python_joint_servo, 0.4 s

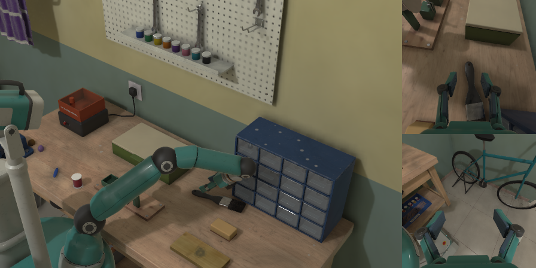R joints 24 -11 125 50 42 77, 439 -261 193, 66 49 -56, 62 -78 6, 96. L joints 52 32 61 -43 105 -38, 200 644 87, -70 -8 -71, -17 98 5, 52. Torso joints 482. Camera 1175 -429 1379, -56 59 -59, 72 69 1
right.servo_j([0.410, -0.198, 2.185, 0.865, 0.736, 1.344])
right.gripper.move(0.096)
left.servo_j([0.916, 0.561, 1.067, -0.744, 1.825, -0.657])
left.gripper.move(0.052)
torso.move(0.482)

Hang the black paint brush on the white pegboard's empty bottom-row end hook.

left.servo_j([0.933, 0.616, 1.006, -0.782, 1.821, -0.780])
